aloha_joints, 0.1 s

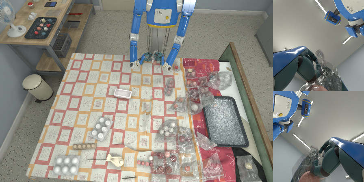R joints 16 11 -8 62 146 -96 -103, 479 -70 1003, -2 99 10, 0 -10 100, 16, tips 18 25 106, 17 69 108, 6 43 74. L joints 23 -2 -20 51 157 -92 -120, 480 -70 1030, 1 -94 34, 1 -34 -94, 0, tips 17 -42 104, 19 -55 106, 6 -45 63. Torso joints 700. Base. Camera 1497 -142 2072, -51 -4 -86, -7 100 -1
[0.396, -0.028, -0.356, 0.899, 2.748, -1.611, -2.101, 0.00, 0.017, -0.042, 0.104, 0.019, -0.055, 0.106, 0.006, -0.045, 0.063, 0.283, 0.195, -0.134, 1.079, 2.554, -1.674, -1.805, 0.17, 0.018, 0.025, 0.106, 0.017, 0.069, 0.108, 0.006, 0.043, 0.074, 0.700, 0.000, 0.000, 0.000]

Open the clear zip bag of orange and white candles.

[0.398, -0.033, -0.356, 0.892, 2.750, -1.615, -2.103, 0.00, 0.021, -0.058, 0.094, 0.023, -0.040, 0.097, 0.006, -0.044, 0.063, 0.283, 0.192, -0.135, 1.078, 2.554, -1.675, -1.807, 0.17, 0.018, 0.025, 0.106, 0.017, 0.069, 0.108, 0.006, 0.044, 0.074, 0.700, 0.000, 0.000, 0.000]
